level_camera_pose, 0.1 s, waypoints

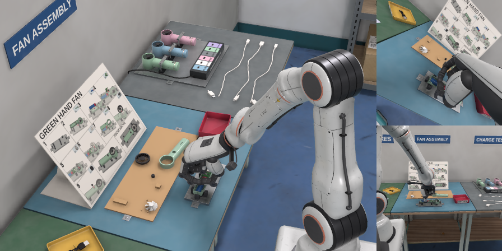R 11 1192 1136, 0 100 0, -94 0 34, 0, tips 23 56 149, 30 71 150, 9 64 89, -14 62 79, -32 60 72. Base. Camera 2018, -2 64 77, 100 2 0
R503798534500600500406500534000t500500500i500500500m500500500r500500500l500500500 B500500500

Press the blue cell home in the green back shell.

R504798534501600500406501533000t502501503i498502503m499499508r500497508l501498503
